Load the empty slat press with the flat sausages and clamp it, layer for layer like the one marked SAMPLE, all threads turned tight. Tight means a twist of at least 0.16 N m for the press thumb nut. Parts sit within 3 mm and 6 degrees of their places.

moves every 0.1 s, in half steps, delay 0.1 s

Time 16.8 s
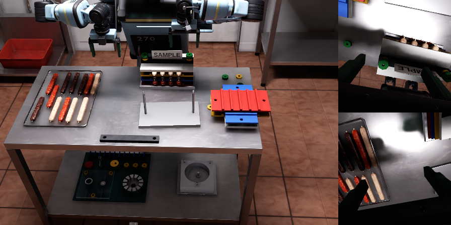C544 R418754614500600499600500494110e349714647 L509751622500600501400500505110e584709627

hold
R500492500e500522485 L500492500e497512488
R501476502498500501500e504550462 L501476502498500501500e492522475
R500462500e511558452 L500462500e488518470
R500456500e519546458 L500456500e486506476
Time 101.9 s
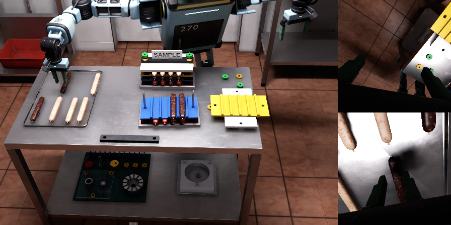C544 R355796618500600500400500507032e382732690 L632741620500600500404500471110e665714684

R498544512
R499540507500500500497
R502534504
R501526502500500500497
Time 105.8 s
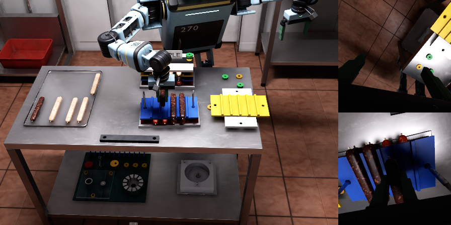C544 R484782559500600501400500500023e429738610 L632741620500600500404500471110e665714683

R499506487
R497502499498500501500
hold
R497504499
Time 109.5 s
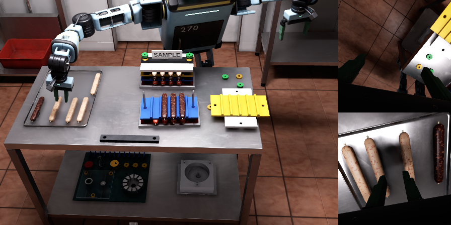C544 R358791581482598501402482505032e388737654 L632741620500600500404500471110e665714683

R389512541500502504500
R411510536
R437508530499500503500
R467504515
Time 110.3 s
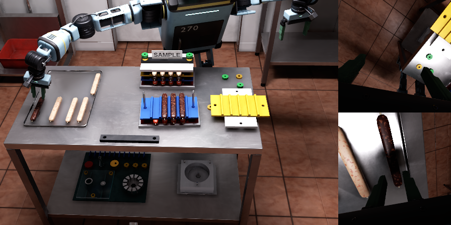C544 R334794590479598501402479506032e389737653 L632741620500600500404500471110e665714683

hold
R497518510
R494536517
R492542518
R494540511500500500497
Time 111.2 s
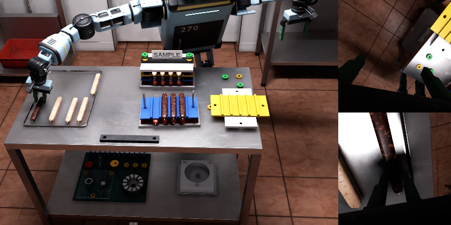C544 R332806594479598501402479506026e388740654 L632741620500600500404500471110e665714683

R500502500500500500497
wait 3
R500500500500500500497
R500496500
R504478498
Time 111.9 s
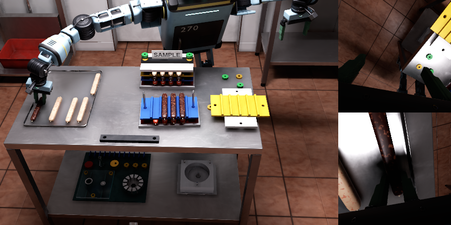C544 R332806594479598501402479507024e388740654 L632741620500600500404500471110e665714683

R514456498
R542440496
R568436492
R591436489
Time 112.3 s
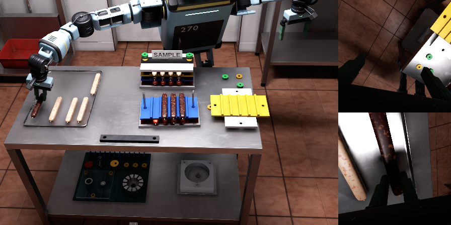C544 R338797593479598501402479506024e386735661 L632741620500600500404500471110e665714683

R605440487501500497500
R612444484500498496500
R614450484500498496500
R617454485500500494500
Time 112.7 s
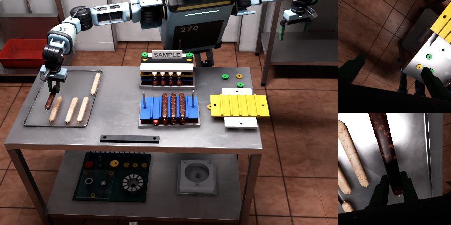C544 R360784590480598501402480506024e385733666 L632741620500600500404500471110e665714683

R619456484501500493500
R621460483501498493500
R622462482501498491500
R621464485501498491500
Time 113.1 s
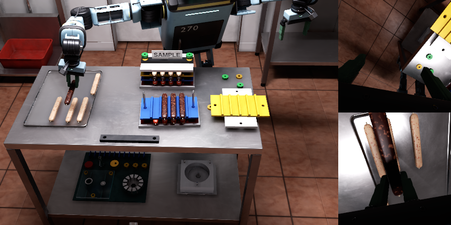C544 R382775587483599501402483505024e385733663 L632741620500600500404500471110e665714683

R621464485499498492500e514502455
R623466484499498492500e516498450
R622466487501498491500e521496446
R621470489501498493500e524496443
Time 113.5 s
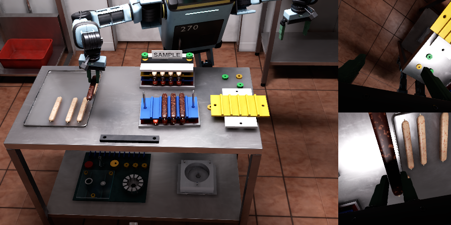C544 R411767584490599500401490504024e390733651 L632741620500600500404500471110e665714684

R621470489500498494500
R622472491500498494500
R624476492501498491500
R624488492501498491500
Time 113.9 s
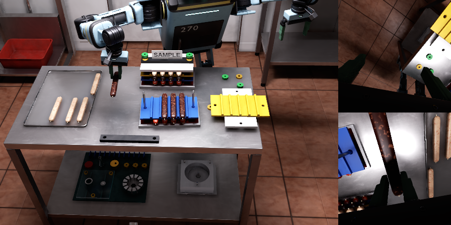C544 R437761582494600500400494502024e397733637 L632741620500600500404500471110e665714683

R624500492500498494500e549486439
R614524493500498496500e544486450
R603546493500498496500
R578576494
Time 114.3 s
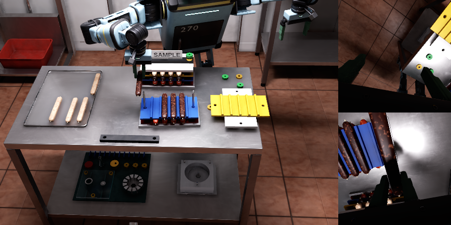C544 R463763580498600500400498501024e408731625 L632741620500600500404500471110e665714683

R554594495
R528588495499500498500
R512566497
R504534498
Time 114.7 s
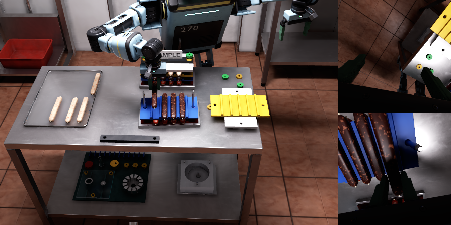C544 R474781579499600501400499500024e411738622 L632741620500600500404500471110e665714683

R500510500
hold
R500500500
R499502498
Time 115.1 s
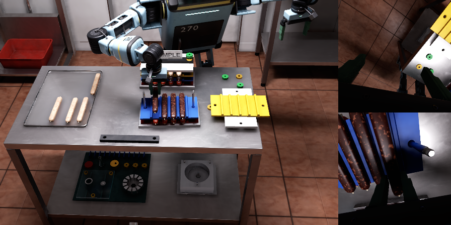C544 R474784579500600500400500500024e411739622 L632741620500600500404500471110e665714683

R498518496499500498500
R500536496
R498540496
R499534498
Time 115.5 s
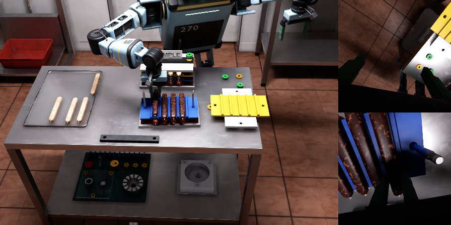C544 R474790578500600500400500500024e411741622 L632741620500600500404500471110e665714683

R500520500498502501500
R500506500500502500504
R500500500500500500500
R500494500
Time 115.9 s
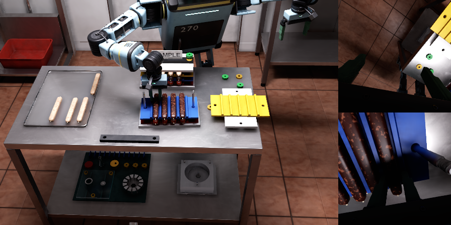C544 R474792578500600500400500501028e411742623 L632741620500600500404500471110e665714684

R500472500
R506448500
R542450502e527476476
R581466504500500500540
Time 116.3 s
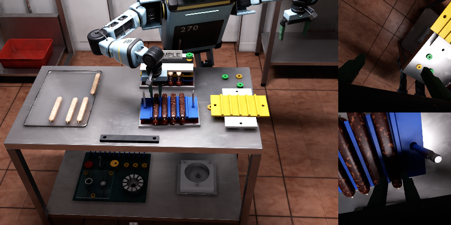C544 R477784578501600500400501501028e413739620 L632741620500600500404500471110e665714683

R607482504500500500540
R620490503500500500540
R624492501500502500540
R624494503500502500540
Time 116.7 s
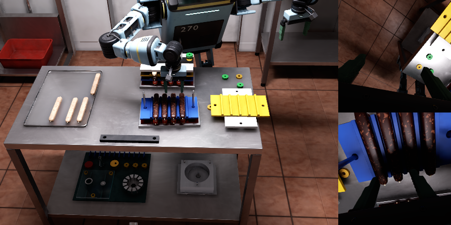C544 R502781579500600500400500501075e432738609 L632741620500600500404500471110e665714684

R624498501500500500535
R623500500500500500500e611490470
R622500498
R623502495497502499500
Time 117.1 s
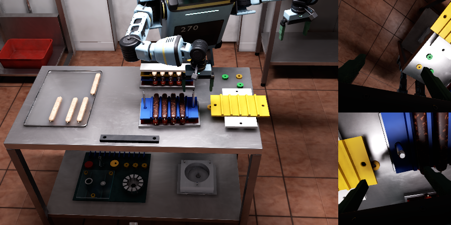C544 R525781579500600500400500502110e450738603 L632741620500600500404500471110e665714683

R623506489497504499500
R622508481499506498500
R616508477
R609508475
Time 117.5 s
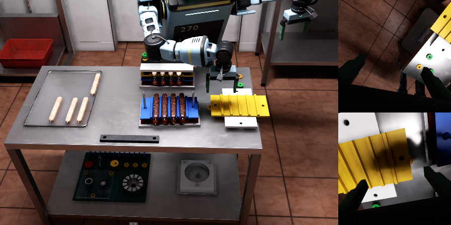C544 R555782576500600501400500505110e484736603 L632741620500600500404500471110e665714683

R587508475497502499500
R566508477
R539506484
R514502492
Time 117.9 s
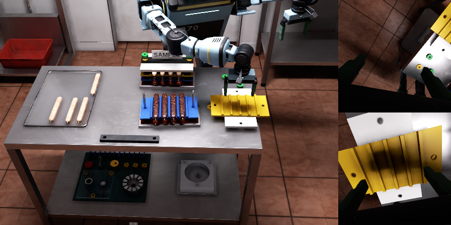C544 R570784572500600500400500506110e503735610 L632741620500600500404500471110e665714683

hold
hold
R498524501
R498546501
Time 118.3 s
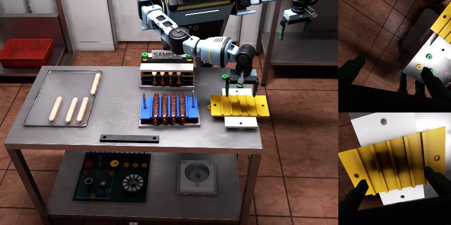C544 R570785571501600500400501506110e503736610 L632741620500600500404500471110e665714683

R498556501
R500550500
R501542502501498502500
R501532502
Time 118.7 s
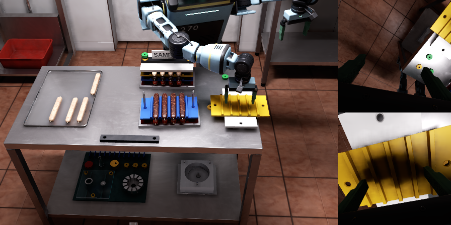C544 R570796572500600500400500506110e503741611 L632741620500600500404500471110e665714683

R500518500500500500500
R499506498500502500460
R500502500
hold
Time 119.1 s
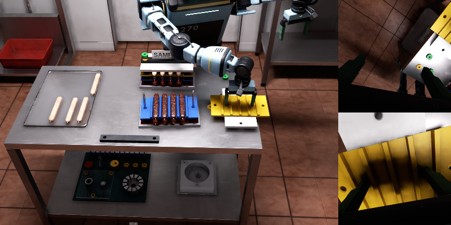C544 R570799572500600500400500506093e504743611 L632741620500600500404500471110e665714684

R500502500
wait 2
R500500500
R500488500
R497470499
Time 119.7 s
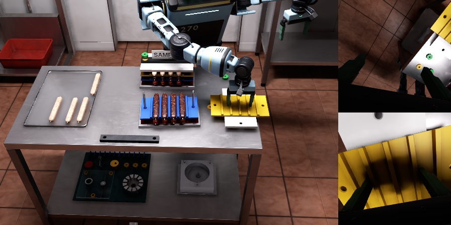C544 R570798572500600500400500506091e504742611 L632741620500600500404500471110e665714683

R490432497
R481400497
R464386495
R444384495500498500500
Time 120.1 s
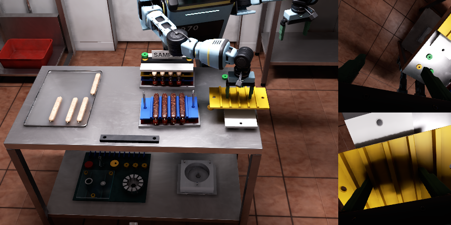C544 R566780571500600500400500506091e499733608 L632741620500600500404500471110e665714684

R423396492
R409410489502498499500
R392430490502496499500e397458481
R382450492500494500500e383466487
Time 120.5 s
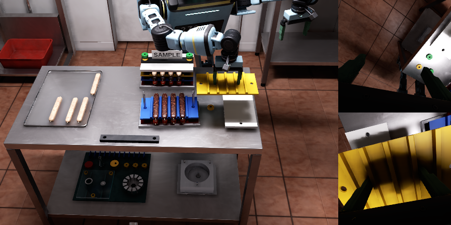C544 R547761569500600500400500503091e480723603 L632741620500600500404500471110e665714684

R372474494e375472495
R368496494503498501500e376486503
R370506493e381502510
R370518495e384516517
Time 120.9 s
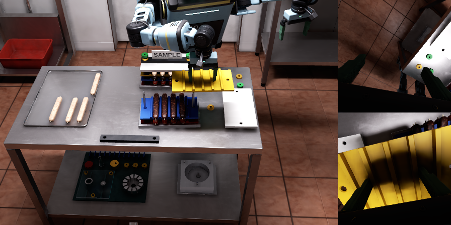C544 R519758568500600500400500501091e453720604 L632741620500600500404500471110e665714683

R372524494e388518526
R379520493500498500500
R402524497
R428516499
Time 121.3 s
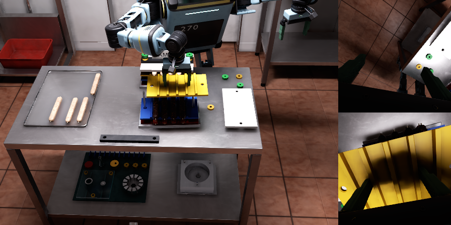C544 R494763567500600500400500500091e432724610 L632741620500600500404500471110e665714684

R462506498
hold
hold
hold
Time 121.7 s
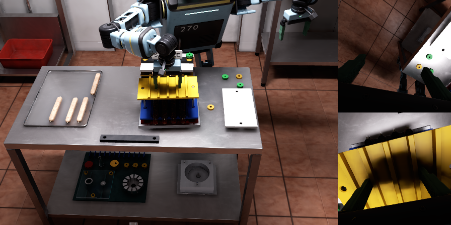C544 R489764566500600500400500500091e428725611 L632741620500600500404500471110e665714684

hold
hold
R503510501
R503522501500502500500
R501530502
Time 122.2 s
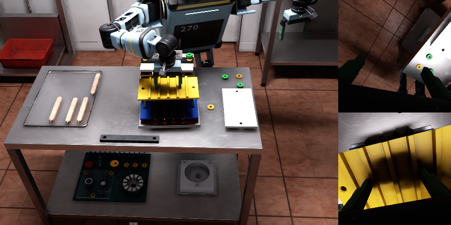C544 R489767566500600500400500501091e428726611 L632741620500600500404500471110e665714684

R498530501
R500536500
R500544500
R501556502
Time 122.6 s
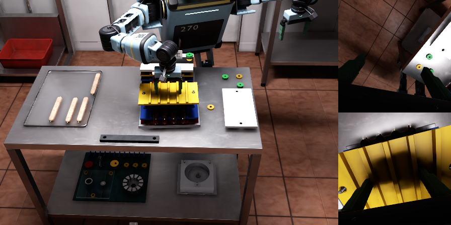C544 R489775566500600500400500501091e427730611 L632741620500600500404500471110e665714684

R500562500
R500552500
R500534500
R501516502
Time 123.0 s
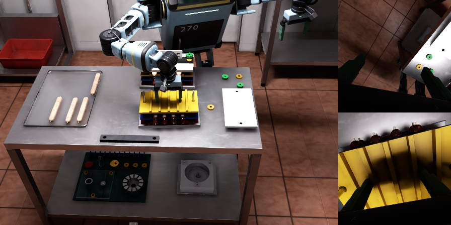C544 R489786566500600500400500501091e427735611 L632741620500600500404500471110e665714684

R501506502500500500510
R500500500500500500509
hold
hold
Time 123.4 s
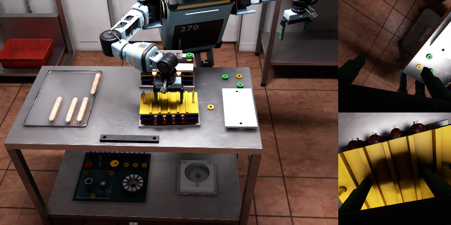C544 R489787566500600500400500501100e427736611 L632741620500600500404500471110e665714684

R500498500
R500484500
R497468497
R478456477
R451454455500500500460e494474502
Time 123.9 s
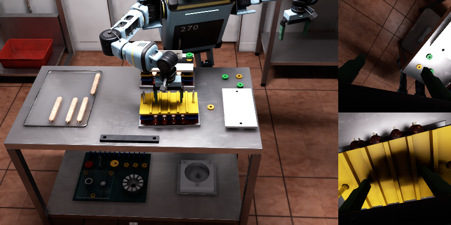C544 R489784566500600500400500501100e427734611 L632741620500600500404500471110e665714684

R423458443500500500460e484476509
R397468445500502500460e474484515
R383480457500502500460
R375494475500502500465
